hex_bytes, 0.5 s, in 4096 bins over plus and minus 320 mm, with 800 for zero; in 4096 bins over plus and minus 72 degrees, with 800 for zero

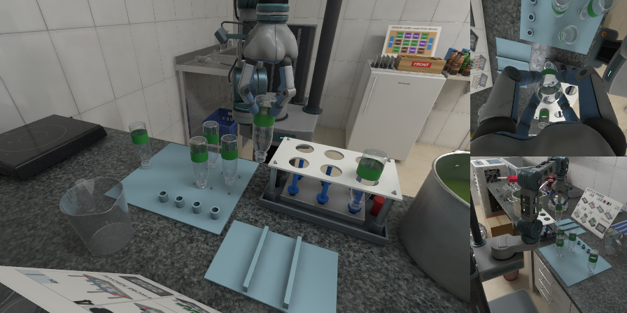R 69 185 498, 0 100 0, 81 0 58, 42, tips 0 -30 157, 31 0 157, 0 32 157, -31 0 157. Base. Camera 484, 1 55 84, 100 -1 0

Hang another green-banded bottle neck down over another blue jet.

62DAC47398027F78A7D37800800800800800800800800800800800800800800800
